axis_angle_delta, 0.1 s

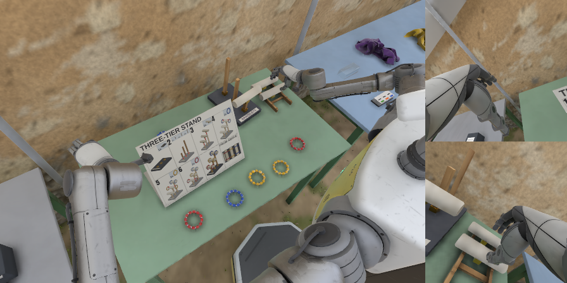R 569 -524 122, 32 -9 -94, 90 -26 34, 56, tips 13 15 134, 25 86 136, 7 87 135, -11 87 131. L 681 379 377, 37 0 -93, -93 0 -37, 104, tips 9 10 133, 25 -112 135, 6 -113 135, -11 -113 131. Base. Camera 217 466 1038, 33 -45 -83, -77 -64 4

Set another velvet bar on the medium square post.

right position: 0.4 -0.7 -2.1; rotation: -0.48 -0.37 -0.80 0.8; gripper: 5.6; thumb: -0.1 0.0 0.0; index: 0.0 0.1 0.0; middle: 0.0 -0.1 0.0; ring: 0.0 0.0 0.0
left position: 0.0 0.0 0.0; rotation: -0.89 -0.44 0.15 0.1
base: 0.0 0.0 0.0
